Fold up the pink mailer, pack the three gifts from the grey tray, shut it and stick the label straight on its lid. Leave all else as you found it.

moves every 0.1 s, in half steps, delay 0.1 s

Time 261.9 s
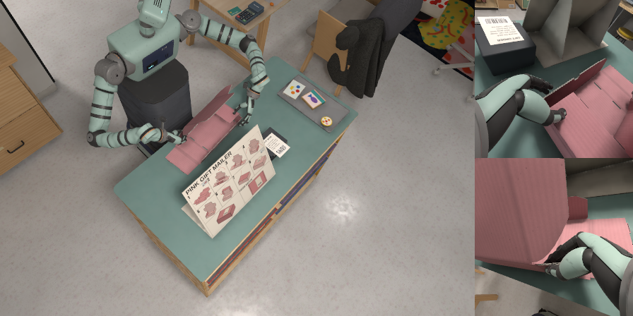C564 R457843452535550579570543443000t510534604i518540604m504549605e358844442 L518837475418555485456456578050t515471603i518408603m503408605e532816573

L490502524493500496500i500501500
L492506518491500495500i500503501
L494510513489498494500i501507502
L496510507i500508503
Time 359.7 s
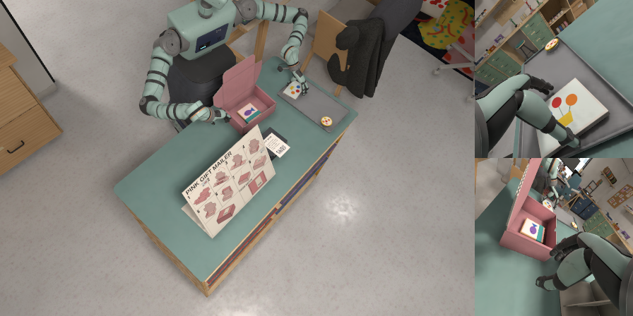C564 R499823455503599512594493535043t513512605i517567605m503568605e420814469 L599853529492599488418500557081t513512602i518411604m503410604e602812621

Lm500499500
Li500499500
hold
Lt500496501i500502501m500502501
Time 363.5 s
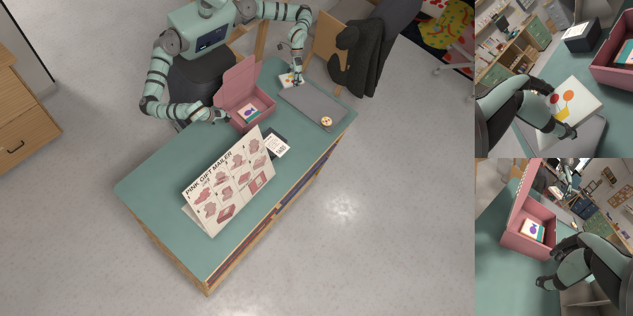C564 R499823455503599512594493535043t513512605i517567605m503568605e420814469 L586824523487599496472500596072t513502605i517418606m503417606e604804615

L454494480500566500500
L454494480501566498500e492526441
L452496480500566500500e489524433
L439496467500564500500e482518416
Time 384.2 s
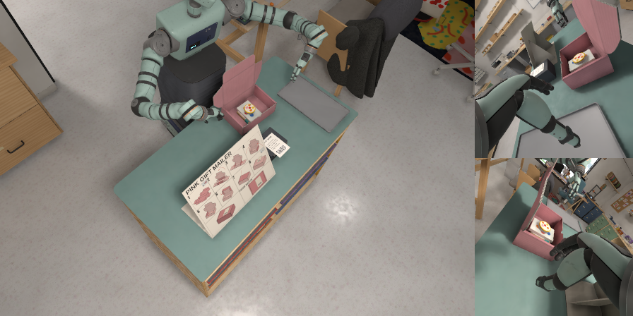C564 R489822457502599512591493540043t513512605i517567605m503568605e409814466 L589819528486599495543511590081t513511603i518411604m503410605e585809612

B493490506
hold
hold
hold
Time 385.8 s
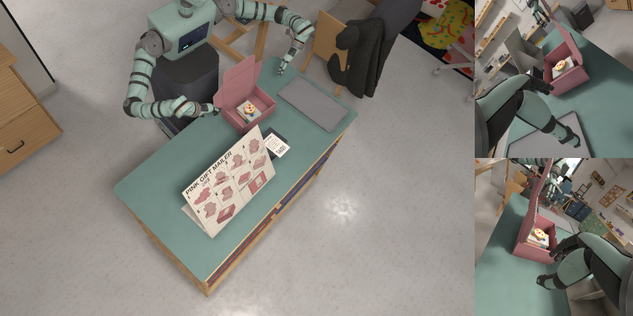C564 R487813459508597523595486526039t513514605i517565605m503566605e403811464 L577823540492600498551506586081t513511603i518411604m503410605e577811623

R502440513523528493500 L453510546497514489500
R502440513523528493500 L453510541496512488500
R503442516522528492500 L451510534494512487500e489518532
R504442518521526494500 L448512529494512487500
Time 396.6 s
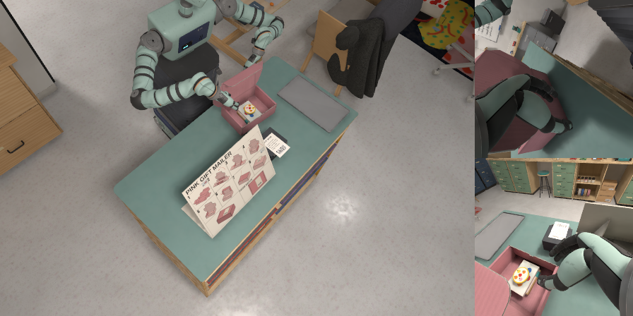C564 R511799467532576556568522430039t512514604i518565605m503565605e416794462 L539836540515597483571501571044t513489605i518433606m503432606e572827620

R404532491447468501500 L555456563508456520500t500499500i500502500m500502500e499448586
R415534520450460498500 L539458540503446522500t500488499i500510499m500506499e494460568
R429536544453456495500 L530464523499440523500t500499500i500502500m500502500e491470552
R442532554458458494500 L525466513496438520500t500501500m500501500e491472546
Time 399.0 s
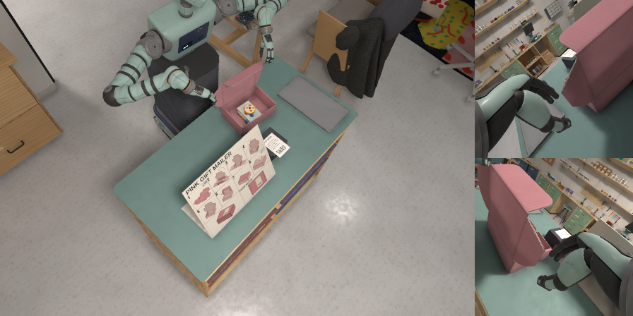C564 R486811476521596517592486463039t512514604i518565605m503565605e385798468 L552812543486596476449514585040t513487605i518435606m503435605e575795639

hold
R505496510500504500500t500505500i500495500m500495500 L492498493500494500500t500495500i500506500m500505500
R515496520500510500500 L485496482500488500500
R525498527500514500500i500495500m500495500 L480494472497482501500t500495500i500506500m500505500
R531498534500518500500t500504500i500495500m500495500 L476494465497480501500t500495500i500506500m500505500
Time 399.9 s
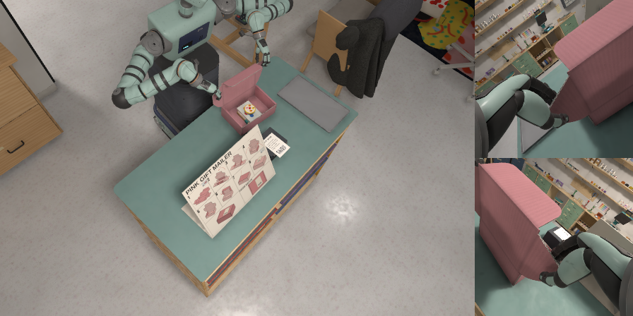C564 R493812484523596514586486450022t512521604i518556605m503556605e396796464 L546812533490596474434513574021t513479605i518446606m503444605e578793621

Rt500504500i500495500m500495500 Lt500495500i500507500m500505500
R497496501500500500500t500504500i500495500m500495500 Lt500495500i500507500m500505500
Rt500504500i500495500m500495500 Lt500495500i500506499m500505500
Rt500504500i500495500m500495500 L497496501t500495500m500506500
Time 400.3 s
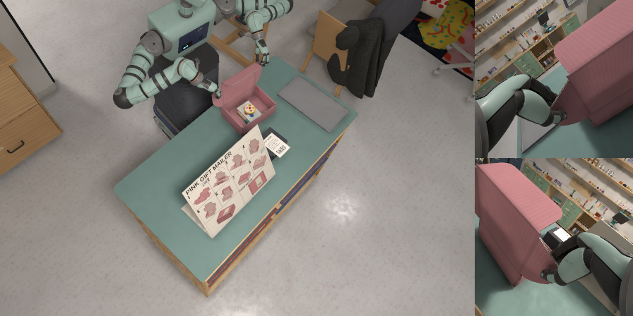C564 R494811484524596514585486450012t513525604i518550605m503550605e397796464 L546812533491596474434514574009t513473605i518454606m503450606e578793620

R499498502t500504500i500495500m500495500 Lt500495500m500506500
Rt500505500i500495500m500495500 Lt500495498i499504498m500501499
Rt500505500 Lt501485494i499511495m500503497
R497496501500498500500t500504499i500496498m500499499 L499498502500502500500t502477489i498518492m500505496
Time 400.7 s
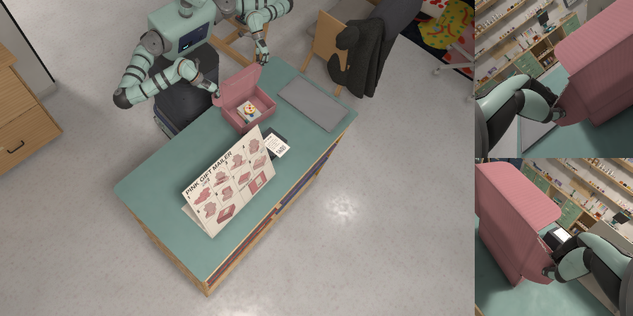C564 R494811484524596514585486450002t513530605i518545606m503544606e397796464 L546812533491596474434514574001t513470605i518456606m503456605e578793620

R500496500500488500500t502514494i499489495m500496497 L500496500500516500500t503476488i498519491m501506497
R503498499500478500500t503523489i498484492m501493496 L503496499501530498500i497520490
R503496499500470500500t503525488i498482491m501493496 L505496497501538498500t503477489
R503496499500466500500i497481491m500493496 L505496497500542500500
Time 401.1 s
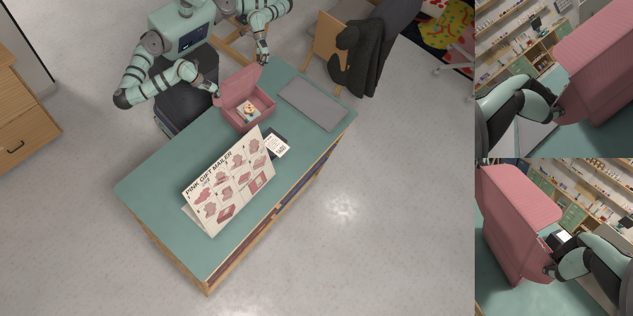C564 R494811484522596516589486457000t513532604i518543605m504542604e397797464 L546812533488596475443514581000t513467604i518457606m504458604e578795622

R505496497501464498500e513530498 L506496496500544500500e496538507
R506496496500464500500m500494497 L506496494500544500500
R508496496500464500500 L508496490500544500500
R510496495500464500500 L508496488501544498500
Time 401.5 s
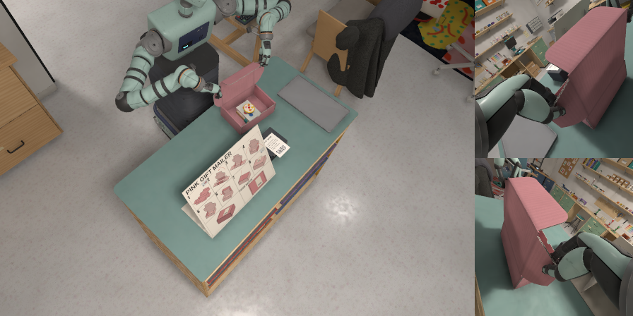C564 R495811483518596522597486482000t515532604i518543606m503540603e398802464 L547811531480596480472514595000t515468604i518457606m505459603e577802625

R515496492500466500500 L509496486501546498500
R518494491502472501500t500525488i497480490m500497499 L509496484500546500500e497528457
R520494492506480500500 L508496482502544501500t499476488i498521489m499501499e497524451
R521496494511488499500 L507496479501540503500
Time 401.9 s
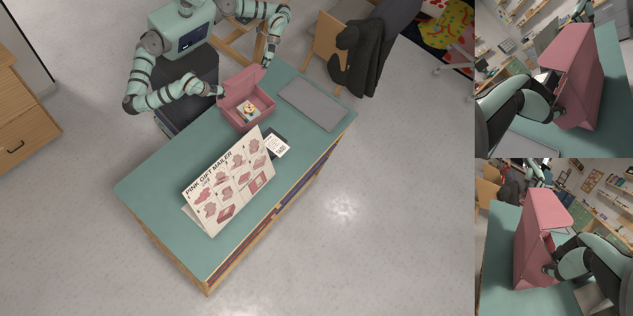C564 R498811481511596526599486507000t515532604i518543606m504539603e405805463 L550811528475596487505514599000t516468604i518457606m504460603e577808619

R521498494513496500500 L504496474500530506500
R522498497516500501500 L503496472503518509500
R524498497518502502500 L501498471504508514500
R523498499520504503500t501525488i498483491m501495497 L499498472504502518500
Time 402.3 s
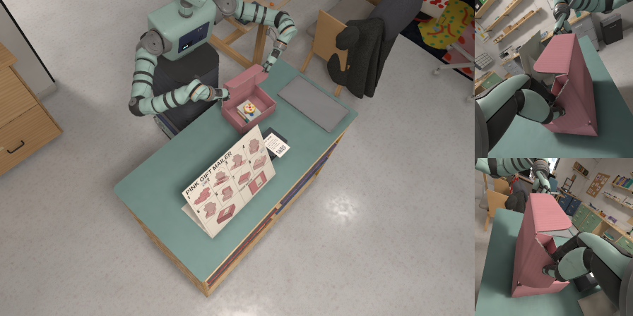C564 R503811480509593536598486511000t513532604i518542605m503541604e412807463 L551811523468595495527514595000t514468604i517457606m503459603e577810609

R523500501521504501500 L496500473505498523500
R522500503521504501500m501492495 L494502473507496523500t503477489i498519490m501505498
R523500506519506500500 L491502472507494523500
R523500508515504501500t505524488i498485492m502489493 L487502475505494523500i498517491m501509496
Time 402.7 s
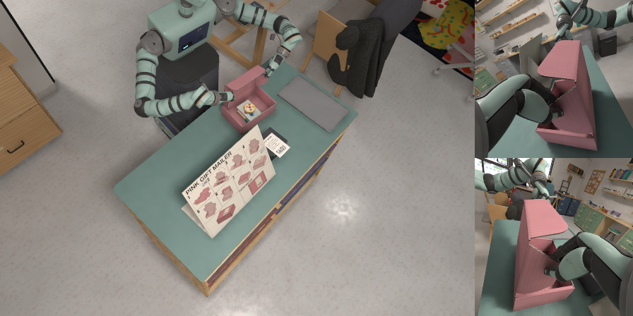C564 R508811480509586550599486507000t510532604i517541605m502544606e417809463 L551811516453588499525514596000t510467603i517459605m503455604e575811603

R518502508510504501500 L486502478503496516500
R516502509t509525489i499488494m504487493 L485502482502496507500t509477490i498514493m501511494
R510500508 L489500490
R503498505501502498500t512526488i499490495m504486492 Lt512476489i498512494m500512493
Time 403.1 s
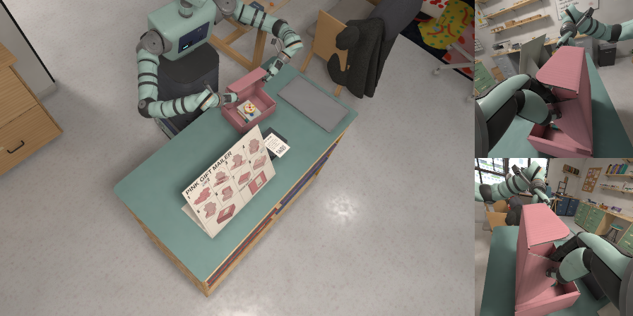C564 R513812481509582556599487504000t506532603i517538603m500545606e420811463 L549812511443582501521514597000t506468603i518462604m504454606e574813598

hold
Lt513476489i498513493m498512493
hold
Lt515476489m498513492
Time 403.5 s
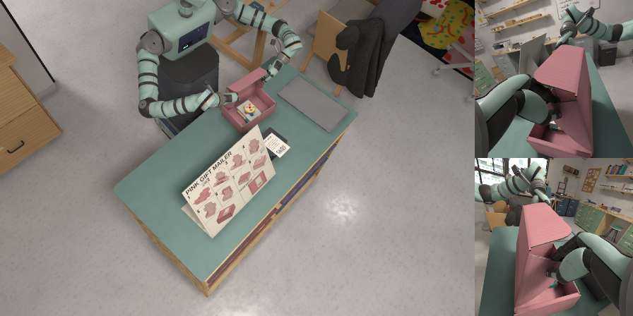C564 R513812481509582556599486504000t506532603i517538604m502545606e421811463 L548812511444583501521513597000t506468603i518462604m506454606e574813598

R501498503t514526488m502485491 L498498499499498502500
R510506495506502500500 L507508492500498506500t516475488i498512494
R518518485513504500500 L516516482500498513500m497514491
R523526476518504497500 L521526475503498518500
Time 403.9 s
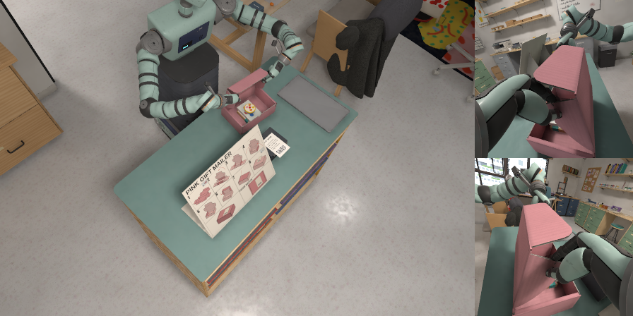C564 R515813480509581558599487503000t506532603i517539604m503545606e422811464 L550813509441581501520514597000t507468603i518461604m508455605e574813597

R526534473523502499500 L524534472503496522500t516475488i498514493
R523538474526502498500t515526488 L522538473504496525500t517474488m500513492
R520542477526504498500 L518542477504498527500
R515544480526504498500 L516546478504498527500t517473487m501511492
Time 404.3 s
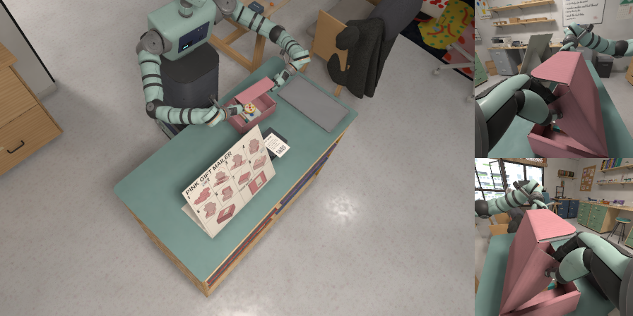C564 R520820474509570571599487501000t509531604i517542605m503545607e427816466 L556820504428569504518513597000t508469604i518459605m503454606e571816591

R515546482526504498500 L513548481503496524500
R513548487522504497500i499484492 L509548486501494522500t516473487i498518491m501512492
R509548491516506497500 L506550489501494517500
R508544496509506497500 L503546492501494511500m500514491
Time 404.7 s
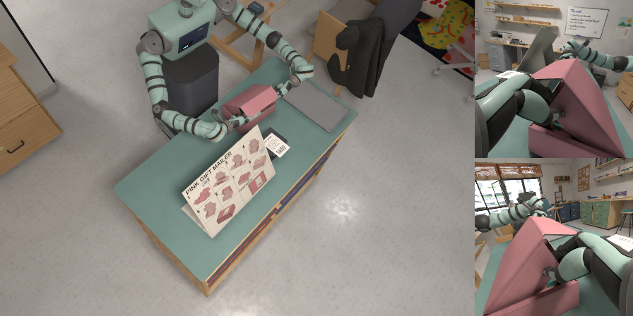C564 R523830469509555583599487498002t512530604i518544606m503545607e433822469 L559829500417555506516513598003t513470604i518456606m505454606e567820585

R504538499503506497500i498482492 L499540496
R501522503 L496524499
R501508503 Lm503510494
L494502500
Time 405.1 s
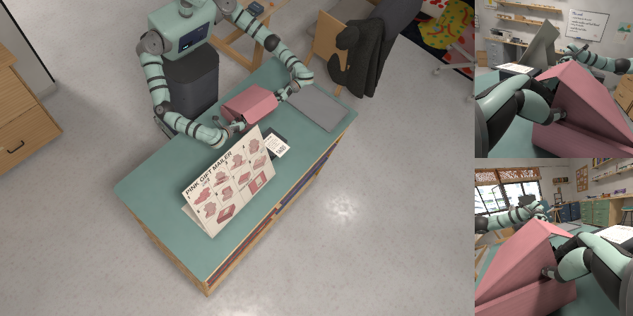C564 R523836468509552585599487498004t514529605i517546606m503545607e435825471 L560836499415552506515514598004t515472605i518456606m501454606e565823582

Lt509471487m502511493
Rt506528487 L496500499m500513491
hold
hold
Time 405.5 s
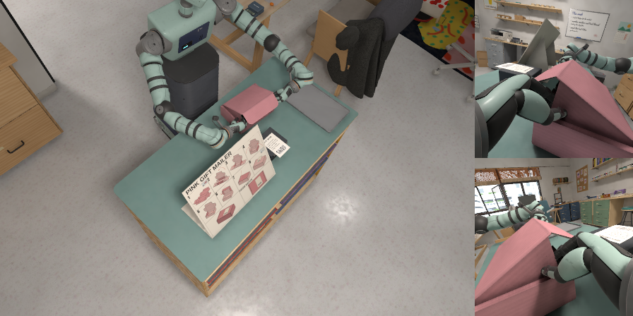C564 R523836468509552585599487497004t515529605i516546606m503545607e435825471 L560836499415552506515514598004t516472605i518456606m506454606e564823582

Lt507472487i498519491m497516489
L496498501500494500500
R501502504 L496500501m498515489
R503504505t505528487i500480491m502485489 L496504499i498517492m500513491
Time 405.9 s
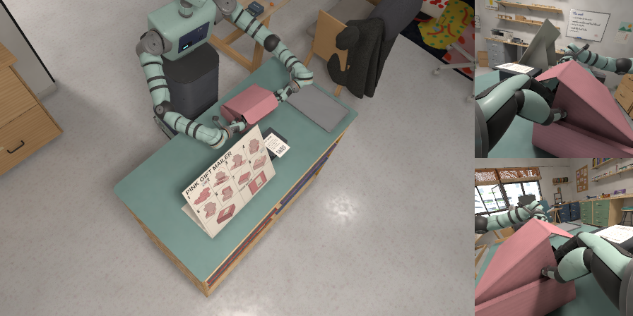C564 R523836468509553585599487497004t514529605i516546606m503545607e435825471 L560836499415552505514514598004t515472605i518457606m504454605e565823582

R503504505 L494504498
R503504505 L494504498m501512492
hold
hold
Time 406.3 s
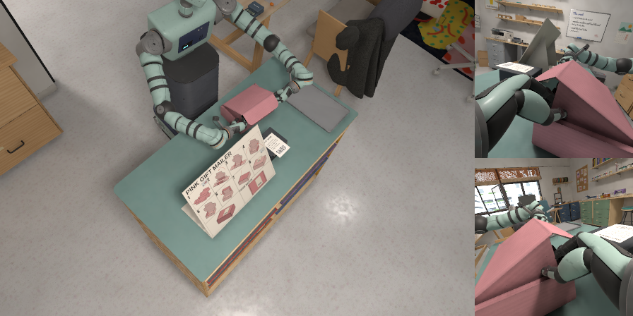C564 R524837468509552585599487497004t514528605i517545606m503545607e436826471 L560837499415552505514514598004t515472605i518457606m505454605e564823582

Rt504528488i499482492m502484489 Lm499514490
hold
Rt503522492i499486494m501488493 Lt505478492i498513495m499512493
R501498504t501508498i499495499m500496498 L496498501t502492498i499504498m499504498
R501494504t500499500i499501500m501500500 L496492501t500501500i500501499m500499500
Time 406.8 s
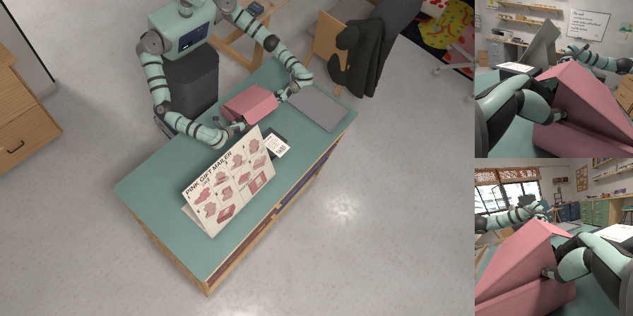C564 R524837468509552585599487497004t514528605i517545606m501545607e436826471 L560837499415552505514513598005t516473605i518455606m507454605e564823582

R501492504t501499500i500501500m501501500 L496490501t500501500i500501499m499498500
R499490504t501499500i500499499m500502500 L497490501t501500499i500500499m500497500
R504488495500504500500t501500499i500503500m500503499 L503488497t501500499i500498499m500497500
R509486486500504500500t501498499i500508500m501507499 L508488490t501502499i500493499m500494500
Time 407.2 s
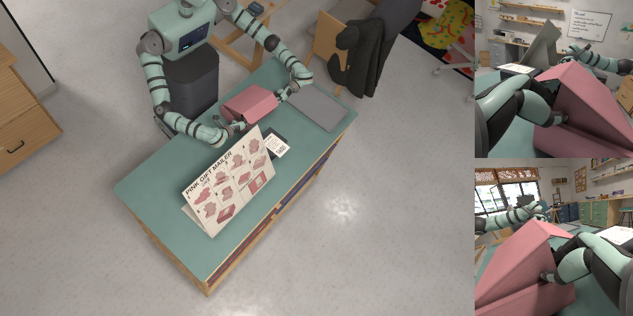C564 R524835468511553584599486496011t513523605i517547607m502547607e435826471 L560836498415552504513514598012t514478605i518455606m506452605e565823582

R508486477496504501500t500494499i500515497m501512499 L515488488499496497500t500506499i500482498m499490500e487486468
R499484472489506503500t499488499i501517498m501514499 L520486492500496494500t499510499i500480498m498487500
R484480467484508505500t499489499i501512498 L525486502501494490500t498509499i500487499
R468478464478510508500t499496500i501506500 L528482511503492486500
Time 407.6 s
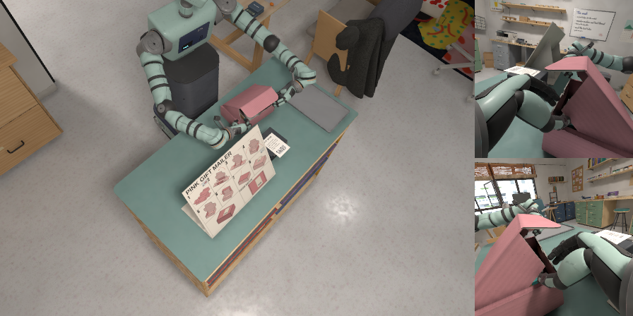C564 R525833462513557581599488493034t513514604i517561605m503560606e438822470 L564833496416555502511513599034t514486604i518438605m505440605e563820578

R459478465474512508500t500503500i500501500 L530480523503490480500t499499501i500500501m499498500
R458480469474512508500 L532482532504488476500t499496501
R463482473477510507500 L533484534504486476500
R472486478481508506500 L534484532503488478500
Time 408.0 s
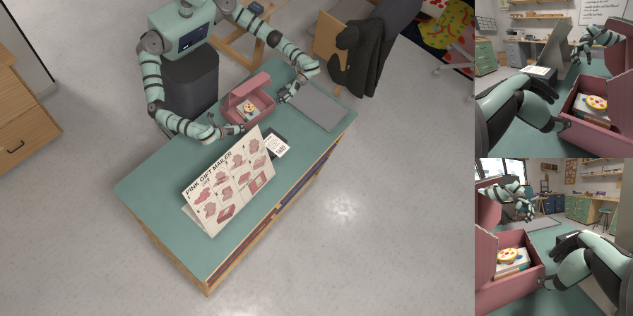C564 R517829454515572568599491486036t513514604i517563605m503563606e429817466 L572831500426567497505509599037t513487605i518437606m503437605e568818584

R485492489 L528486528502490482500
R494496498 L520488522503492486500
L511492512501496492500
hold
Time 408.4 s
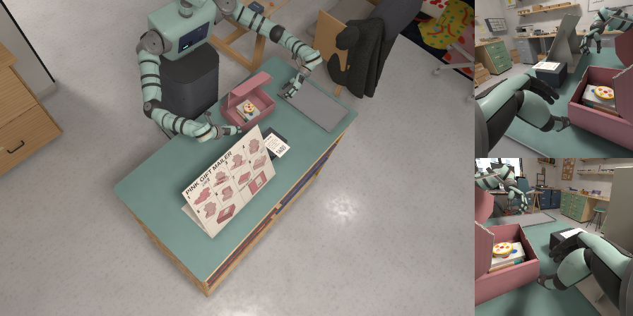C564 R514828451516576563598493484035t513515604i517563605m503563606e425815465 L578828505436576494499507600036t513485605i518437606m503437605e571817592

L497496503500500500500
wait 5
R497496503 L497496503
hold
hold
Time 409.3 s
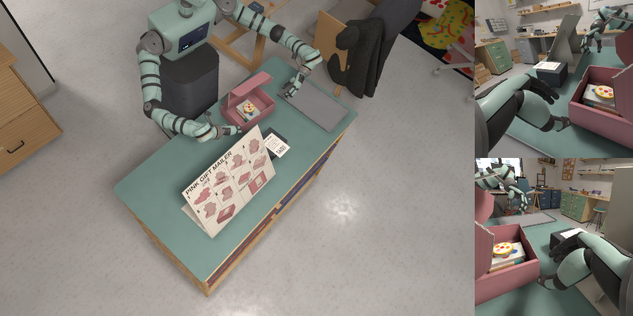C564 R514828451516576563599493484035t513515604i517563605m503563606e425815465 L578828506436576494498507600036t513485605i518437606m503437605e572816593

hold
R489480513484488497500 L489482509496512486500
R480464527468478494500 L477466518490524473500
R474452540462474494500 L466454527485528468500
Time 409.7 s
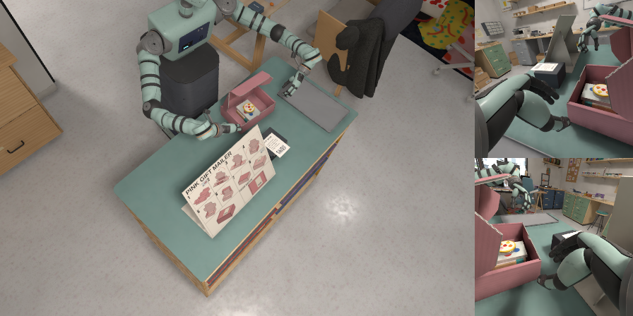C564 R513826453513581557599490491035t513515604i517563605m503563606e424814465 L577826507441581496505509599036t513485605i518437606m503437605e572816593

R475448549462472494500 L454450529487528468500
R481458551474482496500 L454458525493518477500
R489472547488494498500 L458472520497506489500
R494484530 L473486510499502497500
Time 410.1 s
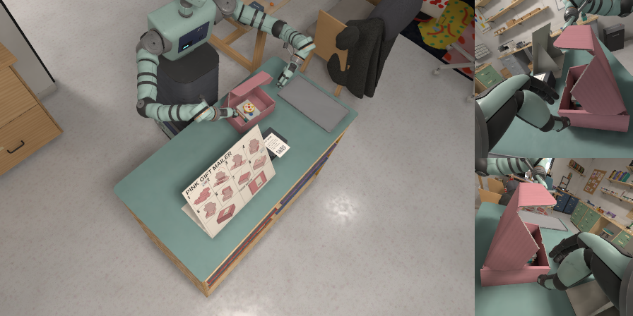C564 R508818462510592539599486509035t513515604i517563605m503563606e419810463 L568818512458591497523514596036t513485605i518437606m503437605e574813597

L491494503
hold
R499498502 L499496502500500500500
Rt500502501i500497500m500497500 L497496503t500497500i500504500m500503500
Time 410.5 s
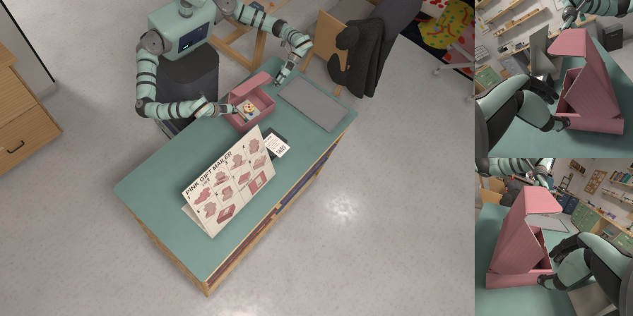C564 R508817464509592538599486509035t513515604i517563605m503563606e417810463 L566817513458591497524514596036t513485605i518437606m503437605e574813599

R498494512t500505501i500495500m500494500 L487494506t500495500i500506500m500505500
R497492522 L480492508t500495500i500506500m500505500
R497490533t499506500i500495500m500494500 L470490509t500495500i500506500m500505500
R498490537t499506500i500495500m500494500 L463488511t500495500i500506500m500505500
